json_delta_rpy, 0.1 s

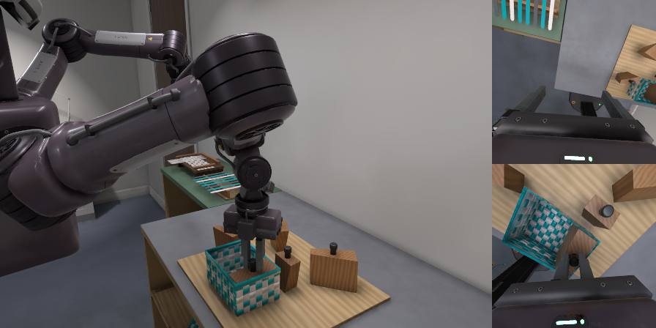R 432 -222 106, 0 0 -100, 54 -84 0, 17. L 524 232 304, 0 0 -100, 0 -100 0, 110. Base. Camera 41 -721 508, 58 77 -28, 79 -61 -2

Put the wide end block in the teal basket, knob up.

{"right": {"grip": 0.25}}
